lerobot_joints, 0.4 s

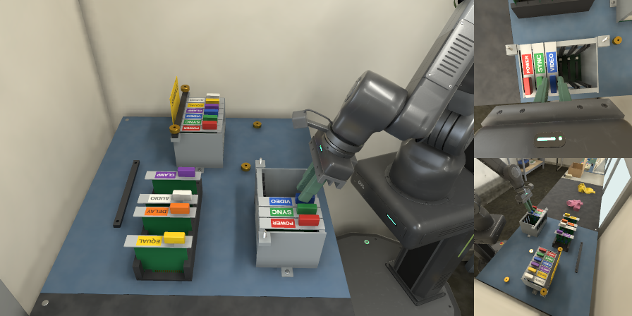R joints -25 15 122 -29 31 68, 426 47 151, 33 -12 -93, -33 -94 0, 18. Torso joints 427. Camera 713 471 650, -25 -72 -64, -95 32 1
{"j1.pos": -25.1, "j2.pos": 14.8, "j3.pos": 122.1, "j4.pos": -28.9, "j5.pos": 31.2, "j6.pos": 67.7, "grip.pos": 16, "t1.pos": 426.5}

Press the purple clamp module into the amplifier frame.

{"j1.pos": -14.4, "j2.pos": 17.1, "j3.pos": 110.6, "j4.pos": -18.9, "j5.pos": 36.7, "j6.pos": 47.3, "grip.pos": 25, "t1.pos": 426.5}
